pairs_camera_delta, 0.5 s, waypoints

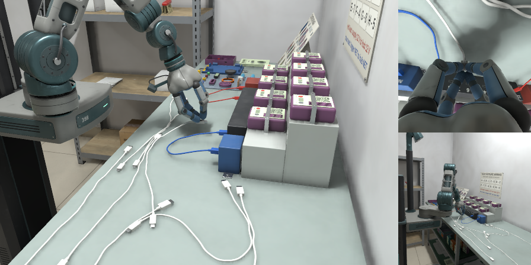R 2 -56 1069, 42 84 34, 65 -54 53, 9, tips 0 -17 158, 16 0 158, 0 11 158, -9 0 158. Base. Camera 1276, -1 -90 -44

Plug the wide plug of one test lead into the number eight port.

position x=+48 y=-47 z=-56 rotation rx=+3.4 ry=+3.8 rz=+14.1 grip=-9 thumb thumb_x=+0 thumb_y=+9 thumb_z=-4 index index_x=-14 index_y=+0 index_z=-7 middle middle_x=+0 middle_y=-12 middle_z=-7 ring ring_x=+12 ring_y=+0 ring_z=-7 | base forward=+0 left=+0 turn_left=+0.0
